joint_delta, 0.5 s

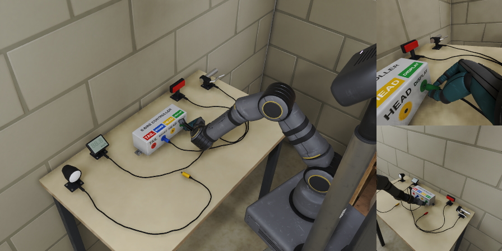R joints -21 38 8 107 82 -50 19, 582 120 38, 73 19 -66, 26 -97 1, 4, tips 13 26 105, 13 48 106, 5 38 52. Torso joints 525. Base. Camera -270 753 1067, 58 -43 -69, -59 -81 1

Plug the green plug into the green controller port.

R499504501492503499495496t504534483i507468480m500499501 B500500500
